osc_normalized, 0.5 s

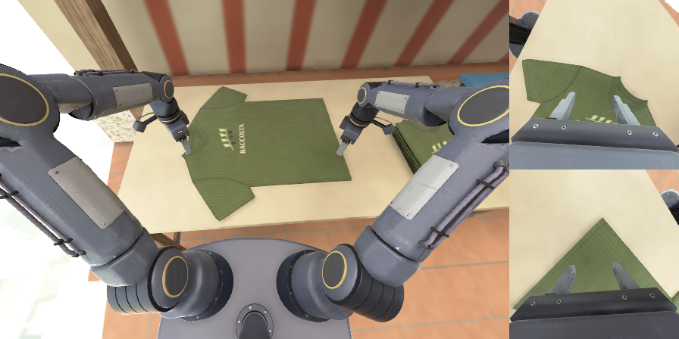R 514 -330 131, -1 0 -100, -83 56 1, 70. L 484 254 175, 0 0 -100, 78 62 0, 70. Base. Camera 41 0 731, 52 0 -86, 1 -100 0

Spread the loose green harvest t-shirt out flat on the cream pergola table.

[0.089, -0.123, -0.199, 0.003, -0.002, 0.496, -0.13, 0.034, 0.038, -0.323, -0.002, -0.005, -0.450, -0.13, 0.000, 0.000, 0.000]
